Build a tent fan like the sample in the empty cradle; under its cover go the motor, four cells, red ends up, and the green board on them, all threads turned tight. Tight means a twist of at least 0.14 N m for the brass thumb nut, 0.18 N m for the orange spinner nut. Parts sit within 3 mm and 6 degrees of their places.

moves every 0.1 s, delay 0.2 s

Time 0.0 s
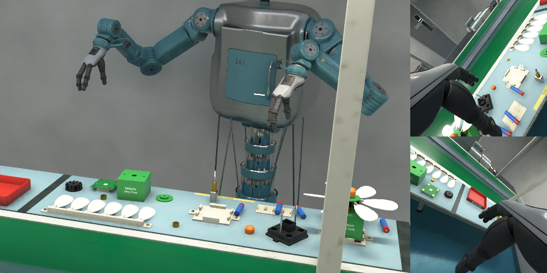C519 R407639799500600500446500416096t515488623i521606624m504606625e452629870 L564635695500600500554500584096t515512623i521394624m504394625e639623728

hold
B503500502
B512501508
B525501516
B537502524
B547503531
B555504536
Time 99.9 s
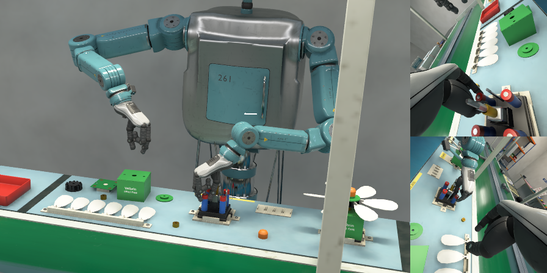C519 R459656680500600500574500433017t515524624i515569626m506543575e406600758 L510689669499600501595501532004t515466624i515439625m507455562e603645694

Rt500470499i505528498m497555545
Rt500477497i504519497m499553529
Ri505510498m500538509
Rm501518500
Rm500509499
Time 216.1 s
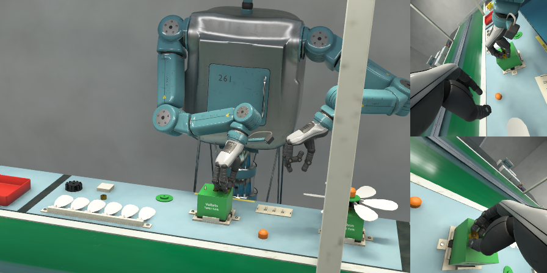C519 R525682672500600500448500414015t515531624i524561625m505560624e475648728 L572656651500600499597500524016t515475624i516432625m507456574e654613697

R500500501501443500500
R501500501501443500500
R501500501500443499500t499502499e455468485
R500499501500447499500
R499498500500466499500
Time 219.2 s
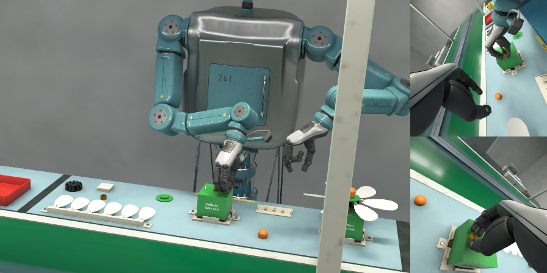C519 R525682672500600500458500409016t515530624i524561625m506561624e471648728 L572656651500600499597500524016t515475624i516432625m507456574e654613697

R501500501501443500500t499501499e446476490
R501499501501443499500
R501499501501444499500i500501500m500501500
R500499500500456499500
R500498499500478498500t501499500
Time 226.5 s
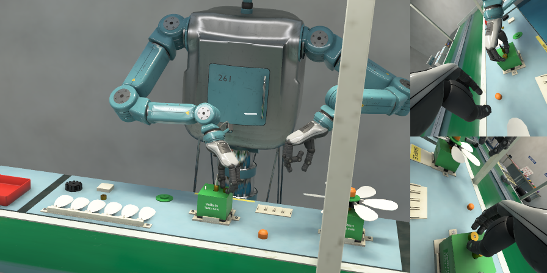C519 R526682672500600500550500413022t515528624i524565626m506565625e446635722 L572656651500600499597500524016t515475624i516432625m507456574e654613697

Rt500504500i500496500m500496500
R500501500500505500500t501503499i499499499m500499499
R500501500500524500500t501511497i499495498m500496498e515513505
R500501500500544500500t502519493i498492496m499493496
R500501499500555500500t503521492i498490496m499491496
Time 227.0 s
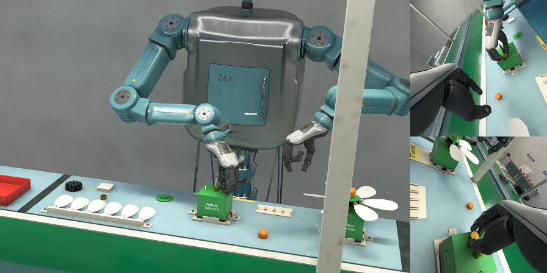C519 R525682672500600500538500408013t514532624i524560625m507561625e448637723 L572656651500600499597500524016t515475624i516432625m507456574e654613697

R499500499500558500500t504521493m499490496e555523508
R499500499499559501500t506519493i498491497
R498500499499555501500t509519494
R498500501500535501500t511519493m500490496
R498500501500514501500
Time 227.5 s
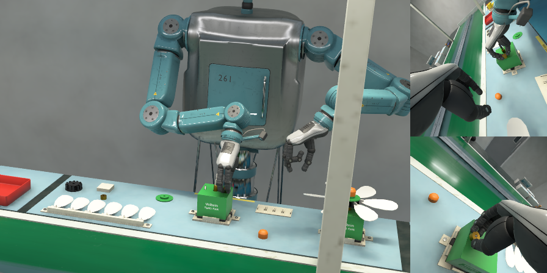C519 R526682672501600500443501418008t508535623i523556624m506560625e476647727 L572656651500600499597500524016t515475624i516432625m507456574e654613697

Rt513516495i499496499m500490496
Rt513515496m499491496
Rt514513496i499496499m499492496
Rt509513496m500496498
Rt503506499i499496499m500500501
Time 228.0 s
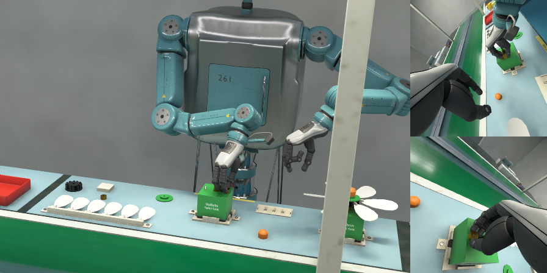C519 R525682672500600500433500426009t513534624i524559625m505556623e479648727 L572656651500600499597500524016t515475624i516432625m507456574e654613697

R501499499t498500500i500499500m500502501
R501498499t499499500i500500499m500503501
R501499499500498500500t500499499i500501499m501504500
R501499499500484500500t500498499i500502499m500504500e482497496
R501500499500462500500t500497500i500504500m500504500
R500500499500448500500t502496501i499505501m500505501
R500500501501443500500t503497501e441483493
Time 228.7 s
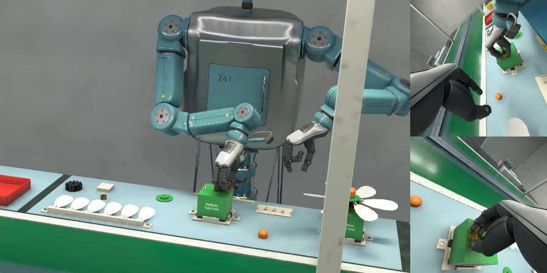C519 R525682672500600500446500416015t511531623i525561624m506561624e472647726 L572656651500600499597500524016t515475624i516432625m507456574e654613697

R500500501501442500500t503498501
R500500501501442499500
R500499500500456499500t501500500m500501501e465474490
R500499500500479499500t501500500
hold
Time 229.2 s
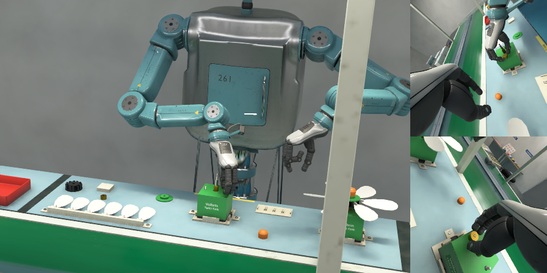C519 R525682672499600500541500409023t514527625i524566625m506565625e447635723 L572656651500600499597500524016t515475624i516432625m507456574e654613697

hold
hold
R499501500500500499500t500504500i500496500m500496500
Rt500506500i500495500m500494500
R500501500i500495500m500494500
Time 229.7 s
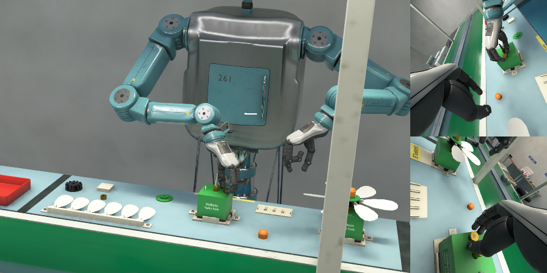C519 R525682672500600500550500413024t515527625i524566625m506566626e445634722 L572656651500600499597500524016t515475624i516432625m507456574e654613697

R500501500500505500500t500501500i500499500m500499500
R500501500500524500500t501507498i500496499m500497498
R500501500500544500500t502516495i499493498m500494497
R501500500500555500500t503521492i498490496m500491495e548527510
R500500500500558500500t504521492i498490496
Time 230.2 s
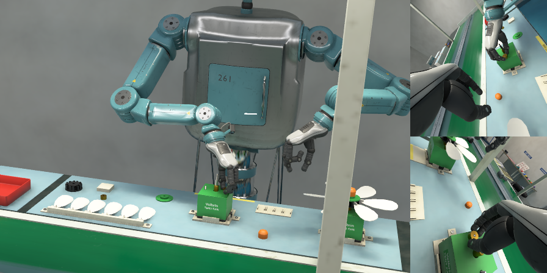C519 R525682672500600500530500405013t514532624i524561626m506560625e452640725 L572656651500600499597500524016t515475624i516432625m507456574e654613697

R500500499500559500500t507520493i498490496m499491496e560516505
R500499500499555501500t510519494
R500499500499536501500t513519494
Rt513518494m500496499
R500500499500503500500t513514495i498491497m501500500
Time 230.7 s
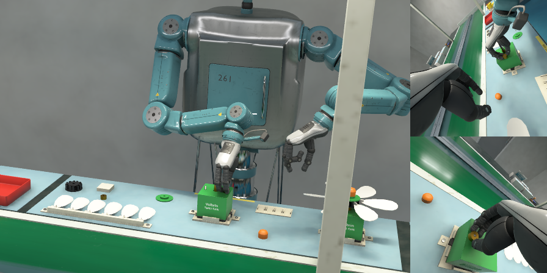C519 R525682672501600500438500422005t508536623i524560625m505554622e478648727 L572656651500600499597500524016t515475624i516432625m507456574e654613697

Rt512512496i498492498m501501501
Rt512510497i498493498m500502501
Rt510508498i498494498m500502501
R501500498t504504499i499497499m500501500
R501499498t499501500i500499500m500499500
R501498498500499500500t499500500i500501500m500500499
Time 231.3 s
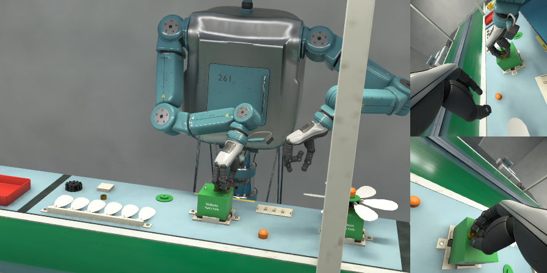C519 R525682673501600500433500426008t511535623i524561625m506556623e479648727 L572656651500600499597500524016t515475624i516432625m507456574e654613697

Rt500499500i500502500m500501500
R501499499500485500500i500502500m500502500
R501499499500462500500t501498499i500503500m500504500e461494495
R501500499500447500500t503495500i500503500m501508501
R501500499500442500500t505494500i500503500m501510501e441482492
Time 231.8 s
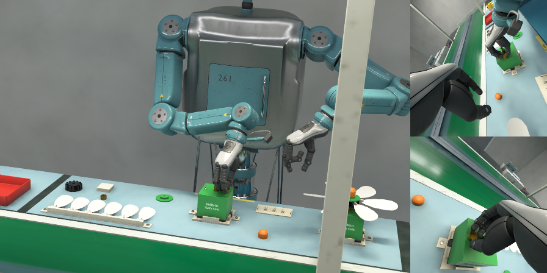C519 R525682672500600500453500412013t510532624i524563625m506558623e472647726 L572656651500600499597500524016t515475624i516432625m507456574e654613697

R501500500500442500500t506495501m500506502
R500499501500442499500t503498501
R500499501500456499500t501500501
R499498500500479499500i499500500
hold
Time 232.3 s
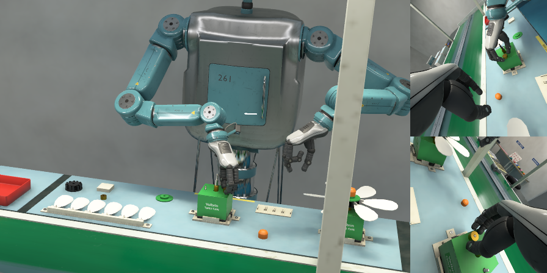C519 R525682672500600500546500411025t516526625i524566625m506567625e447636723 L572656651500600499597500524016t515475624i516432625m507456574e654613697

hold
hold
R500502500t500505500i500497500m500497500e499498497
R501503500t500506500i500495500m500495500e500498498
Rt500506500i500495500m500495500
R500501500501504500500t500502500i500498500m500498500
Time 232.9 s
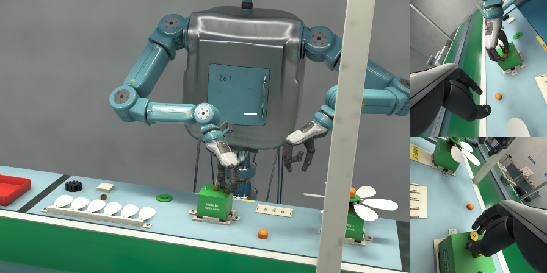C519 R525682672500600500550500413021t516529625i524565625m506565625e445634722 L572656651500600499597500524016t515475624i516432625m507456574e654613697

R500501500501523500500t500507498i500498499m500498499
R500501500500544500500t501515495i499494498m500495497
R500501500499556500500t503522492i498490496m500492496e547529511
R500500499499559500500m500492496
R500500499499559500500t507521492i498489496m499491496
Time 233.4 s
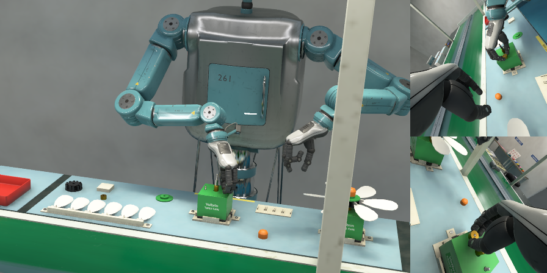C519 R525682672501600501511501401011t513534624i524561625m506560624e457643726 L572656651500600499597500524016t515475624i516432625m507456574e654613697

R500500499499555501500t510521493m499492497e558509505
R499499500500536501500t512521493i498490497
Rt513518493i498491497m500495498
Rt512514495i498492497m501500500
Rt512507498i499495498m501503501
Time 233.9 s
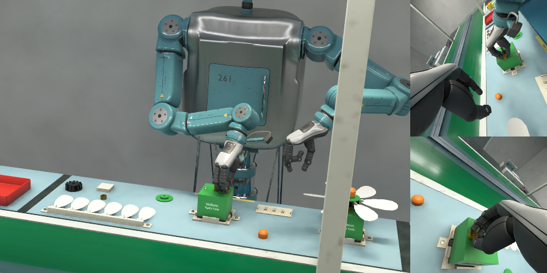C519 R525682673501600500434501425006t509537623i524561625m505555623e479648727 L572656651500600499597500524016t515475624i516432625m507456574e654613697

hold
R501500498499496500500t505504499i499497499m500501500
R501499498499489500500t498501499i500499500m500498499
R500499498500484500500t498500499i499500500m500499499
R501499498500483500500t498500500i500501500m500501500
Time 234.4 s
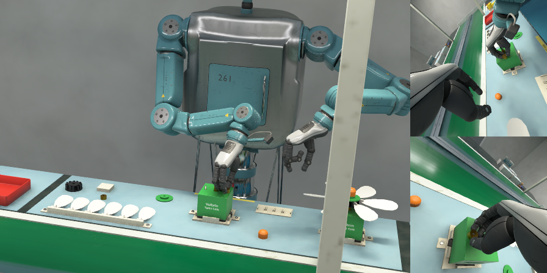C519 R525682673501600500437500423009t512535623i524562625m506558623e477648727 L572656651500600499597500524016t515475624i516432625m507456574e654613697

R501499499500487500500t499499500i500502500m500502500
Rt499499500i500503500m500503500
R501499499500498500500t500499499m500503500
Rt500499499i500501500m499503500
Rm500501500
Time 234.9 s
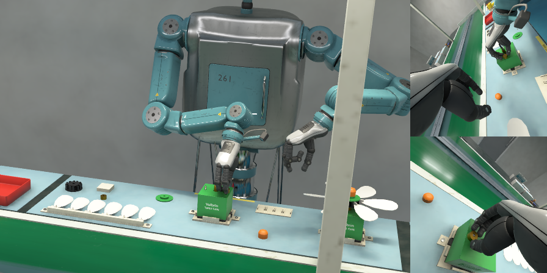C519 R525682672500600500453500412015t509532624i524564625m506560623e472647727 L572656651500600499597500524016t515475624i516432625m507456574e654613697

hold
hold
R500490500
R498480501500499500500
R493470502500495500500t502498501m500501501e490493491
R486467503500489500500t504498501m500503502e479491490
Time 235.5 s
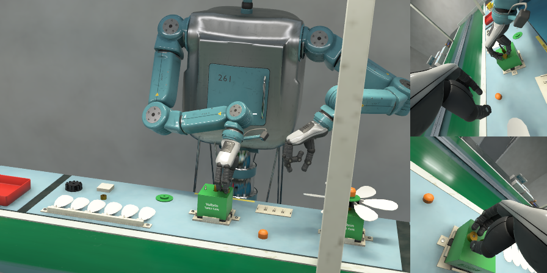C519 R525679672501600500454500411017t509531623i524565625m506561623e472646726 L572656651500600499597500524016t515475624i516432625m507456574e654613697

R475469505500482500500t504498501i500501500m500504502e462490496
R464477508500476500500t503498501e446488505
R457486509500471500500t502499501e433484515
R455493510501468501500e428478523
R457499510501467501500t501500500e430471530
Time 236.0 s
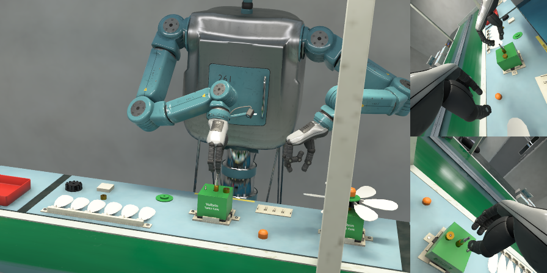C519 R513665675501600500482500402022t514528624i524566625m506565625e449640727 L572656651500600499597500524016t515475624i516432625m507456574e654613697

R459502510500467500500e435465534
R460505510500467499500
R460507509501467500500
R461508508501468500500
R463509508501468500500
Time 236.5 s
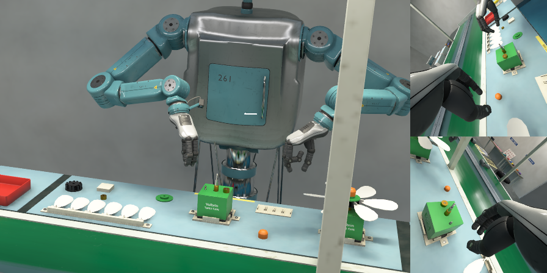C519 R492665682500600500541500409022t515528624i524566625m506565625e418622746 L572656651500600499597500524016t515475624i516432625m507456574e654613697

R463510508500468499500
R463511508500467499500
R463511508500467500500
R464512508500467500500
R464513508500466500500
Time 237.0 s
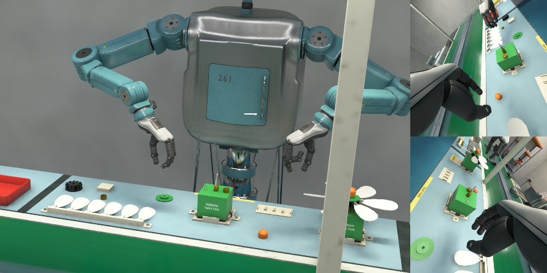C519 R472670687500600500584500446022t515528624i524566625m506565625e409608755 L572656651500600499597500524016t515475624i516432625m507456574e654613697

R463514509500466500500
R462515509500466500500
R460517509500467500500
R457520510500467500500
R455522511501468501500
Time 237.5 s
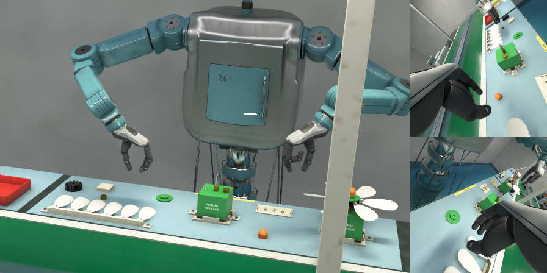C519 R452677692500600500600500503022t515528624i524566625m506565625e410609752 L572656651500600499597500524016t515475624i516432625m507456574e654613697

R459523510501475501500
R466523508500483501500
R478522505500491501500
R489519503
R496512501500499501500
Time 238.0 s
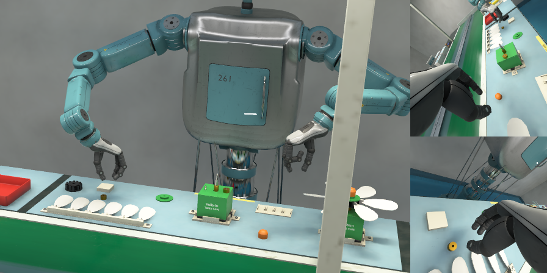C519 R432689698501600500590499545022t515528624i524566625m506565625e413613747 L572656651500600499597500524016t515475624i516432625m507456574e654613697

hold
hold
hold
R501506500t500496500i500503500m500504500
R501512499
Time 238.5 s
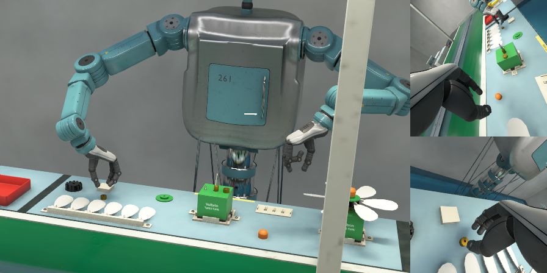C519 R430693698500600500589500546022t515528624i524566625m506565625e414615746 L572656651500600499597500524016t515475624i516432625m507456574e654613697

R501517499i500503500
R500519499
R500518500
R500514500
R500508500
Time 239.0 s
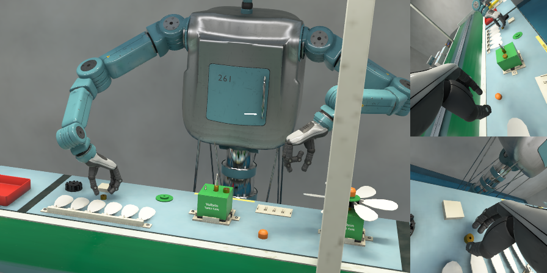C519 R431701698500600500589500546030t515524624i524569625m506569625e417619744 L572656651500600499597500524016t515475624i516432625m507456574e654613697

hold
hold
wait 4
R500499499
hold
hold
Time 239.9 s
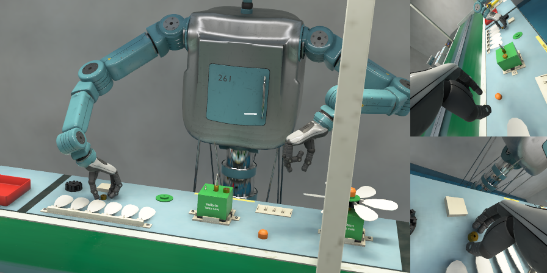C519 R431703698500600500589500546030t515524624i524569625m506569625e418620743 L572656651500600499597500524016t515475624i516432625m507456574e654613697

hold
Rt500505500i500496500m500496500
hold
Rt500505500i500496500m500496500
Rt500504500i500496500m500496500
Rt500504500i500496500m500496500
Rt500504500i500496500m500496500
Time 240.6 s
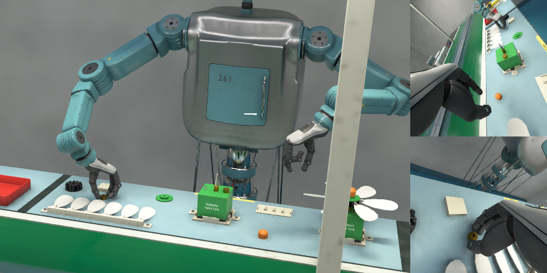C519 R431703698500600500589500546020t515530624i524565625m506564625e418620743 L572656651500600499597500524016t515475624i516432625m507456574e654613697

Rt500504500i500495500m500496500
Rt500499500i500497500m500496500
Ri500501500m500495500
Rt501503499i499498499m500500499
Rt501509498i499497499m500500499
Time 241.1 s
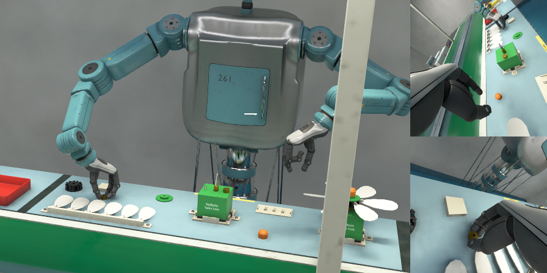C519 R431703698500600500589500546014t515530625i524561626m506559625e418620743 L572656651500600499597500524016t515475624i516432625m507456574e654613697

Ri499496499
R502496500t501508498m500498499e497494501
R505488499i499495499m500497499
R513481497499496500500t501507498
R527478494499488500500i499494498
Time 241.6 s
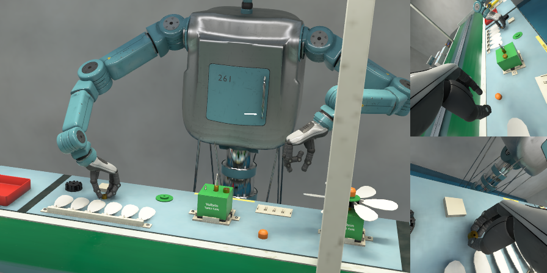C519 R431701698500600500589500546012t515533624i524561626m506560625e417618743 L572656651500600499597500524016t515475624i516432625m507456574e654613697

R538476491500480500500
R545476489501473500500
R546478489501468500500
R545480490500467500500t501508498i499495499
R543482491500467500500t501509498m500497499e523499466
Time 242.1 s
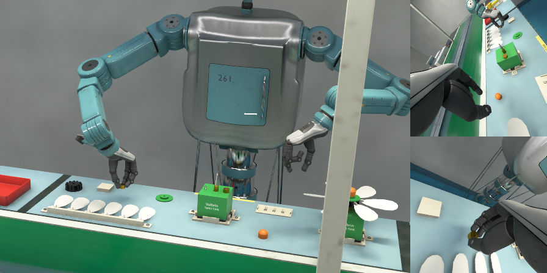C519 R450689692500600500565501576012t515533624i524560625m506559625e420617735 L572656651500600499597500524016t515475624i516432625m507456574e654613697

R541483491500467500500t501510497i499494498
R540484490501467500500m500496498e529494464
R541485491501467499500e531485461
R541486491500467500500e533477460
R541486491500467500500e537473461
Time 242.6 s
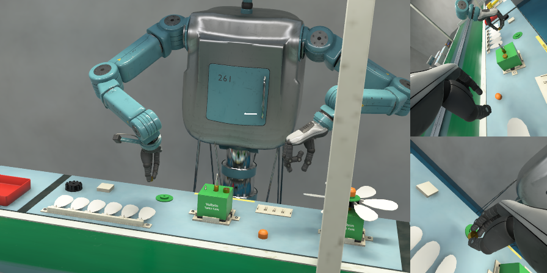C519 R472680687500600500510500600011t515533624i524560625m507559625e433614715 L572656651500600499597500524016t515475624i516432625m507456574e654613697

R543486490500467500500e543478466
R545487489500467500500e547489473
R547489490500469500500t501508498m500497499
R548492489500471500500t501507499i499496499m500498500
R544497490500477500500t501507498
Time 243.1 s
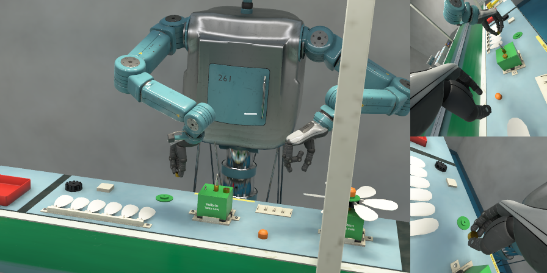C519 R494673680500600500452500588011t515533624i524560625m507559625e455605698 L572656651500600499597500524016t515475624i516432625m507456574e654613697

R534504493500485499500
R521511496500493499500m499497499
R509517497e514513504
R503515499e507514505
R501508500e502509503
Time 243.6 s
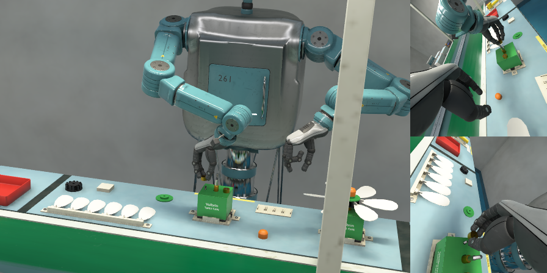C519 R510676676500600500432500573011t515533624i524561626m506559625e473608695 L572656651500600499597500524016t515475624i516432625m507456574e654613697

R500502500
hold
hold
R501500500500500502500
R502501500501500504500
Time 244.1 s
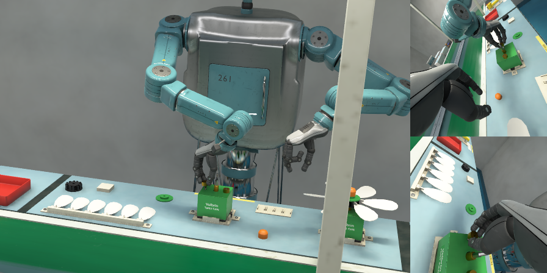C519 R510678676500600500432500574011t515533624i524561626m506559625e473610696 L572656651500600499597500524016t515475624i516432625m507456574e654613697

R502506500
R501509500
R500507500
hold
hold
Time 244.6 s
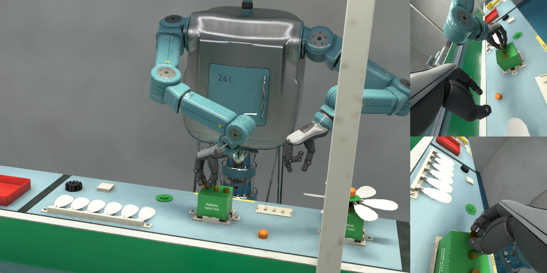C519 R510681676497600501432497574011t515533624i524561626m506559625e476612696 L572656651500600499597500524016t515475624i516432625m507456574e654613697

hold
Rt501510498i499493498m500496498
R500500500500504500500t501512497m500495498
R500500500500522500500i499492497m500494497
R500500499500542500500
R499501499501553500500t502512496
R499501499501555500500t503514496i498492498e473508506
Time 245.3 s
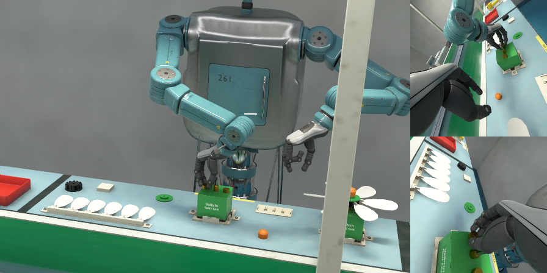C519 R510681676497600501449497586010t514534624i525560625m506559625e475613697 L572656651500600499597500524016t515475624i516432625m507456574e654613697

R499500499500555500500t504516495m500493497
R499500499500555500500t504517494i497490497m500492496
R499501500500555500500
R499500500500551500500e454511523
R499500500500533499500
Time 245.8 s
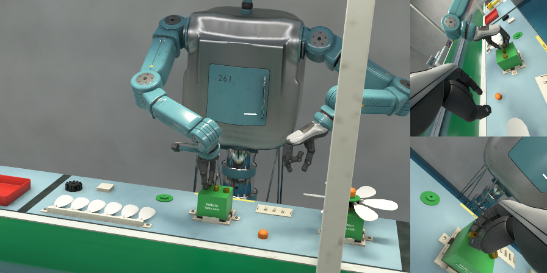C519 R510681676500600504553497585009t514535624i524560626m506559625e457619704 L572656651500600499597500524016t515475624i516432625m507456574e654613697

R500500500500513499500
Rt502514495i498490496m500493497
Rt502511497i498492497m500495498
R500500500t502512496m500494498
R500500501499499501500t501506498i499496499m500497499
